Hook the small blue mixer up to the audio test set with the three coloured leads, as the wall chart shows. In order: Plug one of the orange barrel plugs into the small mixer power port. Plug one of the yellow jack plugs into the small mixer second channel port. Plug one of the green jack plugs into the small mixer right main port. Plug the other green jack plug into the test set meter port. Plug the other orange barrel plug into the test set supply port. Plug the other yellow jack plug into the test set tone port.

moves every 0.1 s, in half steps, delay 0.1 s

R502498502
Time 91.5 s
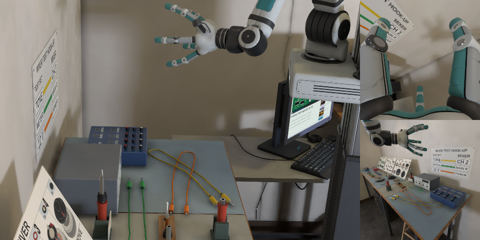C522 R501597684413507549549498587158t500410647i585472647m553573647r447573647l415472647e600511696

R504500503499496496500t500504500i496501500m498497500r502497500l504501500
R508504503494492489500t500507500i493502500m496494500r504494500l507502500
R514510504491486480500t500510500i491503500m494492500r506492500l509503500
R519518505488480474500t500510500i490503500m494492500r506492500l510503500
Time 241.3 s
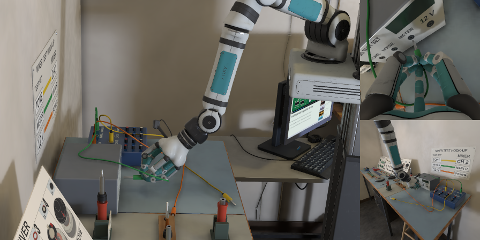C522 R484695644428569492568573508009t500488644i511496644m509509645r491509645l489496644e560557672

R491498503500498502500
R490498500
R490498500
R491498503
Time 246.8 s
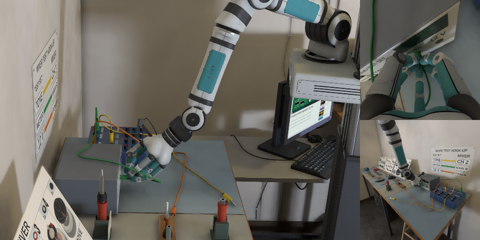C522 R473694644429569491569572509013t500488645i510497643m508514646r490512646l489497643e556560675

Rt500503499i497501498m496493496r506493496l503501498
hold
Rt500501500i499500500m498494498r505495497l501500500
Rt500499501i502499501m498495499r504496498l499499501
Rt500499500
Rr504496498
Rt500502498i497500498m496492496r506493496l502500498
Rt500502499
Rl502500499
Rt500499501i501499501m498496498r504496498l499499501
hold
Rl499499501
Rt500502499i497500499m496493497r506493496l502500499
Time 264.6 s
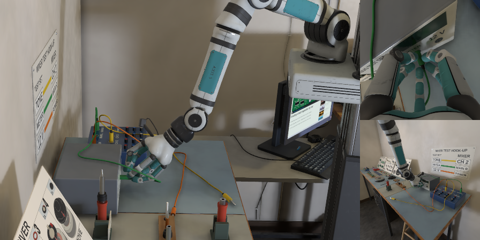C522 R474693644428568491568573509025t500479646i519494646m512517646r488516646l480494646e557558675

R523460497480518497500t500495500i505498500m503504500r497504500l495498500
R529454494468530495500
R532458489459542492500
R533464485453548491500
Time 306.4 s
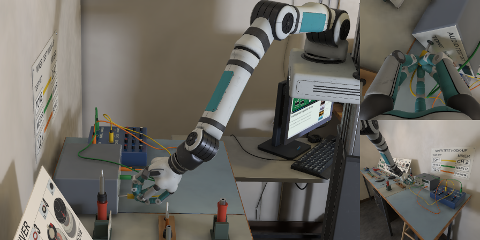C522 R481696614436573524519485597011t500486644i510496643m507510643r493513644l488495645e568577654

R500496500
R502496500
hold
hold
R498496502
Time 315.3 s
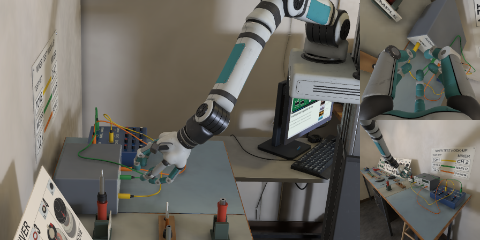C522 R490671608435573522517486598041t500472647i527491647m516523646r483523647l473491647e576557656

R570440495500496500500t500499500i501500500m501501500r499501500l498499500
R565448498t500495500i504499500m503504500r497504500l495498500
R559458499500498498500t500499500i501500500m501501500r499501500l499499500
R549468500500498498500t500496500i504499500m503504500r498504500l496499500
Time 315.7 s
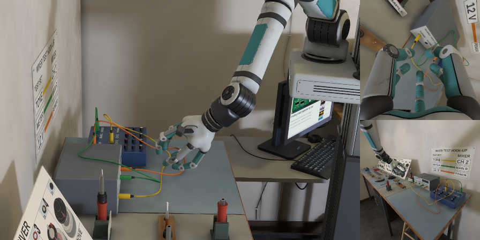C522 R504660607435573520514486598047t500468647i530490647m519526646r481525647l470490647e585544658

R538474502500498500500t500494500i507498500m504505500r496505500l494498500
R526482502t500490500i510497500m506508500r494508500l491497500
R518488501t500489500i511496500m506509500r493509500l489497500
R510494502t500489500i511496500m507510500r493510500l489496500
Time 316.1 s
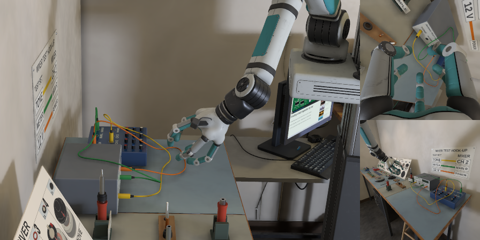C522 R510656607434573519513486598065t500459647i538488647m524532646r476532647l462488647e589540659

R504496503t500491500i509497500m506508500r494508500l490497500
R502498502500498500500i506498500
hold
hold
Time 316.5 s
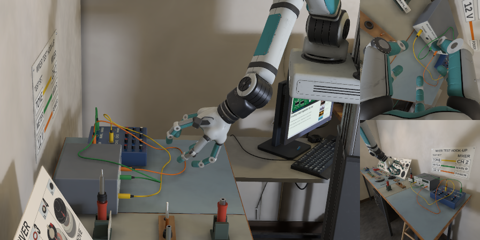C522 R511656607434573519512486598083t500450647i547485647m529540646r471540647l453485647e589539659

hold
hold
hold
hold
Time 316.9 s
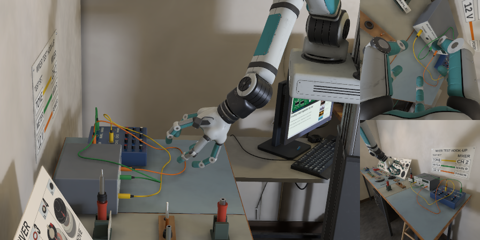C522 R510656607434573519512486598084t500450647i547485647m529540646r471540647l452485647e589539659

hold
hold
hold
hold
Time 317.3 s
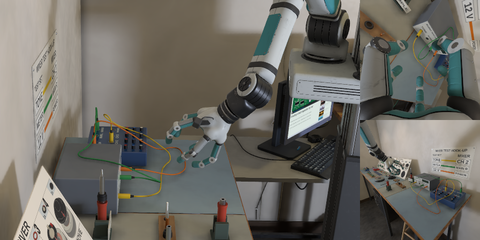C522 R510656607434573519512486598084t500450647i547485647m529540646r471540647l452485647e589539659

done
